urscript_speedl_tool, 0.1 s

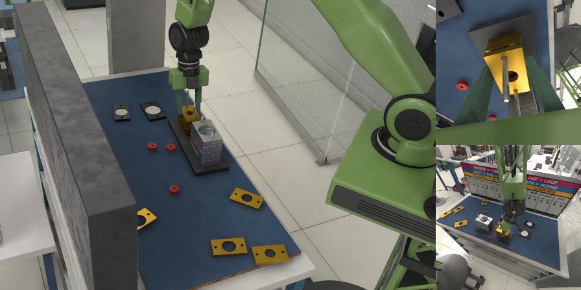R -8 891 1297, 6 99 -14, 93 0 36, 47. Base. Camera 973, 6 62 79, 100 -9 0

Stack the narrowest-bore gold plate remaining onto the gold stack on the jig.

speedl(in_tool([0.004, -0.001, 0.017, 0.00, 0.00, 0.00]), a=5)
rq_move(163)
set_base([0.000, 0.000, 0.00])
